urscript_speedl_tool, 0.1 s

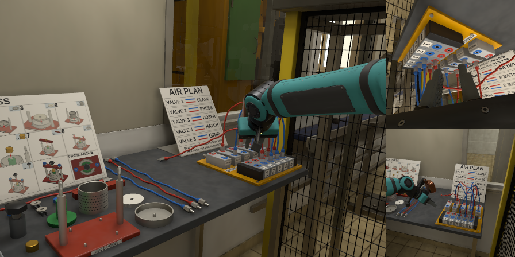R 198 262 958, 5 70 71, -100 7 0, 25. Base. Camera 402, 1 22 97, 100 -4 0

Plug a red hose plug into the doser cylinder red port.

speedl(in_tool([-0.044, 0.118, 0.016, -0.44, 0.12, -0.51]), a=5)
rq_move(196)
set_base([0.000, 0.000, 0.00])
